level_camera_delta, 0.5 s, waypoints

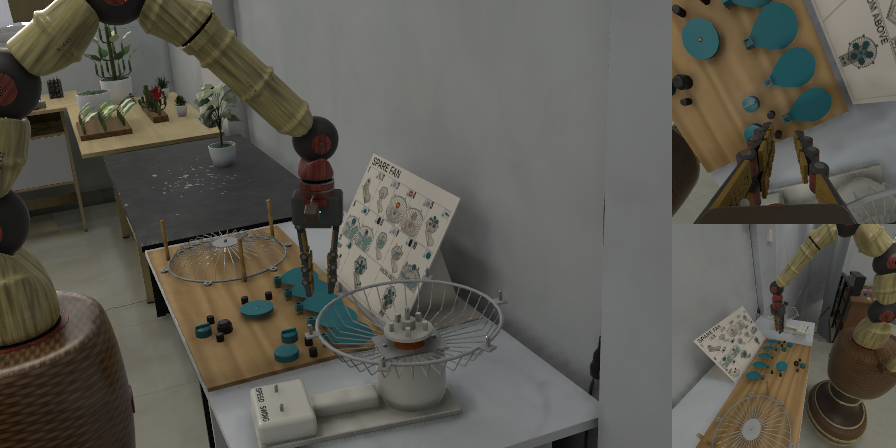R -81 604 1382, -6 100 0, 100 6 -6, 26. Base. Camera 1476, -3 33 94, 100 8 0

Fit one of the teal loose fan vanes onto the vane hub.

R497562505501452500501 B500500500
